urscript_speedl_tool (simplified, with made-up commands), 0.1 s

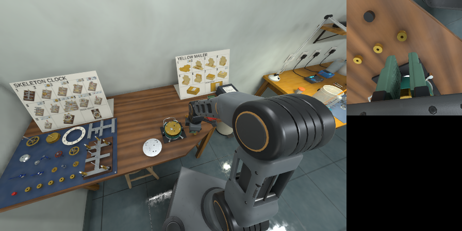R 111 582 351, 0 100 1, -4 1 -100, 16. Base. Head 17 52. Camera 643, 0 79 61, 100 0 0

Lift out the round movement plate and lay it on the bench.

speedl(in_tool([-0.185, 0.048, -0.094, -0.01, -0.06, 1.95]), a=5)
rq_move(213)
set_base([0.000, 0.000, 0.00])
set_head([0.00, 0.00])
